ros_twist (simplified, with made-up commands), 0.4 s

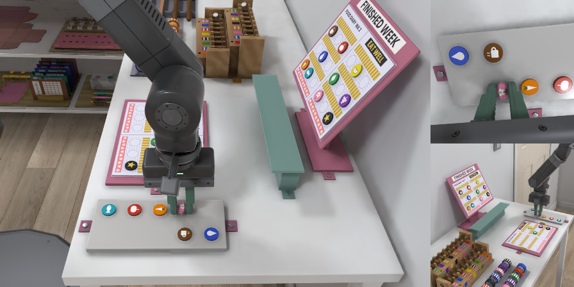R 529 -185 25, 3 -1 -100, -99 15 -3, 17. Camera 482 -629 564, 17 73 -66, 98 -18 5

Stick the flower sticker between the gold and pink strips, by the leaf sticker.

twist: {linear: {x: -0.006, y: -0.001, z: 0.005}, angular: {x: -0.01, y: -0.19, z: 0.00}}
gripper: {position: 0.017}
